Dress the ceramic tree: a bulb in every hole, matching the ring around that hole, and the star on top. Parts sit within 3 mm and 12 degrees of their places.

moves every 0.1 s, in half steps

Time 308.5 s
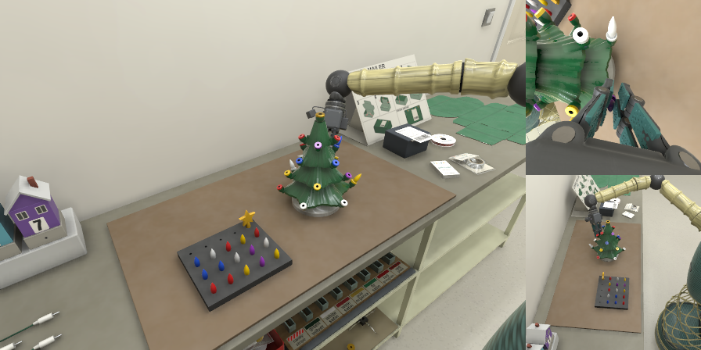C533 R543628469477587455522549584012e656563430

R497510493
hold
hold
R498502499500500500513
hold
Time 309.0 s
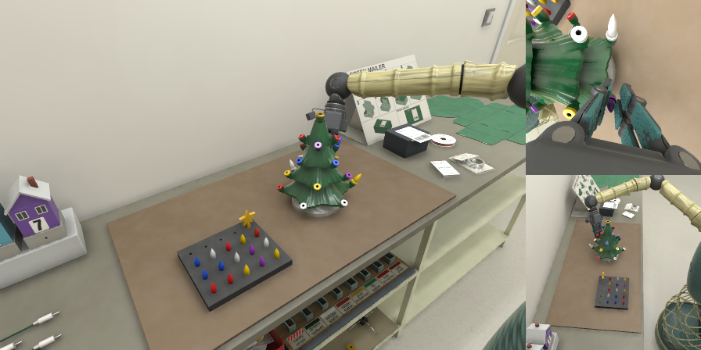C533 R543629468477586455522549584024e657564431

hold
R500498500
hold
R502488504
R504474512
R497458519503500499500
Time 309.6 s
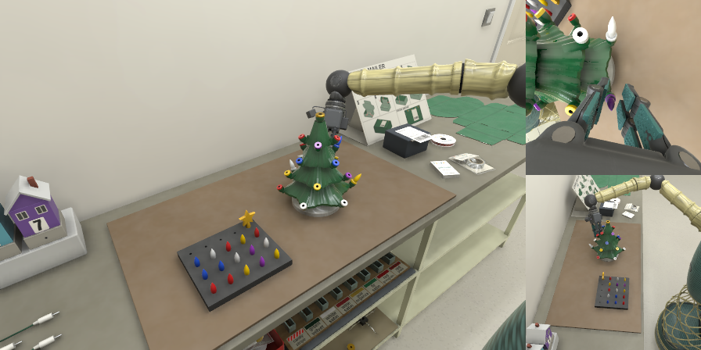C533 R544626470477586455522549584025e657563430

R483450522
R458448520507500497500
R437452516508500495500e431480500
R416460505508500495500e417482499
R405472493510500495500e412480495
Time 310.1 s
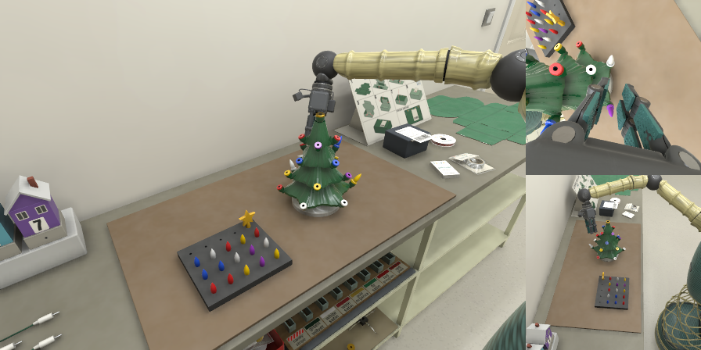C533 R531614475479589460523545586025e642557430

R403482477510500495500e416478490
R405488462510500495500e424480489
R410496448510500495500e433478485
R413500439510500495500e442476483
R422504430509500497500e452476483
